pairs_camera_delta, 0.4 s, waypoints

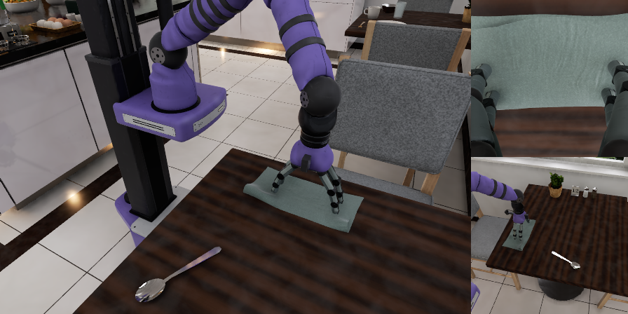R 170 87 745, 3 81 59, 87 27 -41, 126, tips 18 -74 147, 18 74 146, -18 74 146, -18 -74 147. Camera 536, -2 -81 -59

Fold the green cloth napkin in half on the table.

position x=-1 y=-42 z=-31 rotation rx=+0.1 ry=-0.3 rz=+0.3 thumb thumb_x=+0 thumb_y=+0 thumb_z=+0 index index_x=+0 index_y=+0 index_z=+0 middle middle_x=+0 middle_y=+0 middle_z=+0 ring ring_x=+0 ring_y=-1 ring_z=+0
